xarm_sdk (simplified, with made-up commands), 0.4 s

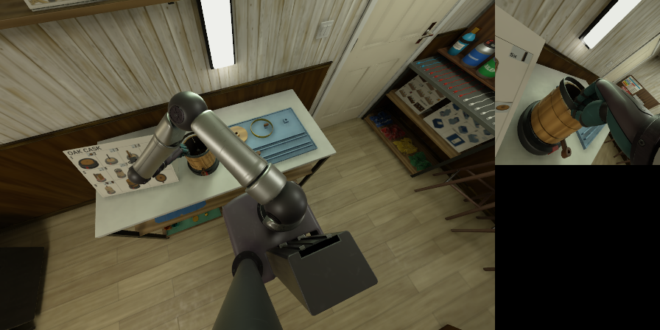R 491 293 207, 22 -36 -91, 68 -61 40, 0, tips 15 40 124, 20 56 125, 4 52 124, -12 52 122, -27 51 109. Base. Camera 1 135 917, 41 -15 -90, -35 -94 0
arm.set_servo_cartesian([491.3, 292.5, 206.7, 156.0, 6.4, 45.3])
arm.set_gripper_position(0)
arm.move_thumb(14.9, 40.3, 123.8)
arm.move_index(20.2, 55.7, 125.2)
arm.move_middle(3.6, 51.9, 123.6)
arm.move_ring(-12.0, 52.2, 121.8)
arm.move_little(-27.0, 51.2, 108.6)
base.move(0.0, 0.0, 0.0)

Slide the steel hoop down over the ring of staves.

arm.set_servo_cartesian([490.7, 293.7, 195.8, 154.6, 7.0, 45.2])
arm.move_thumb(13.1, 53.8, 118.8)
arm.move_index(19.9, 43.3, 120.3)
arm.move_middle(4.3, 46.1, 120.0)
arm.move_ring(-11.5, 48.8, 120.3)
